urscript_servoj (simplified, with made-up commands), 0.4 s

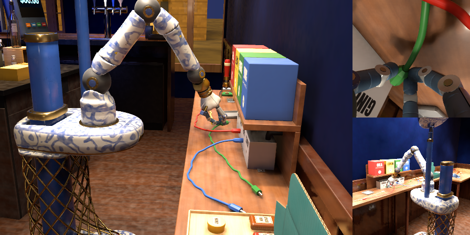R joints -5 31 19 118 -36 4 -80, 537 215 46, 41 28 -87, -68 73 -9, 8, tips 0 -27 145, 6 0 146, -3 1 147. Torso joints 545. Base. Camera 623 -1240 503, -18 94 -29, 98 20 1
servoj([-0.0883, 0.5452, 0.3328, 2.0633, -0.6351, 0.0636, -1.3886])
rq_move(240)
set_thumb([0.000, -0.027, 0.145])
set_index([0.006, 0.000, 0.146])
set_middle([-0.003, 0.001, 0.147])
set_torso([0.545])
set_base([0.000, 0.000, 0.0000])

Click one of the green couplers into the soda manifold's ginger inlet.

servoj([-0.6010, 0.5474, -0.1459, 2.0300, -0.4271, 0.0709, -1.0218])
rq_move(211)
set_thumb([0.000, -0.009, 0.138])
set_index([-0.021, -0.012, 0.125])
set_middle([0.024, -0.014, 0.124])
set_base([0.000, 0.000, 0.0001])
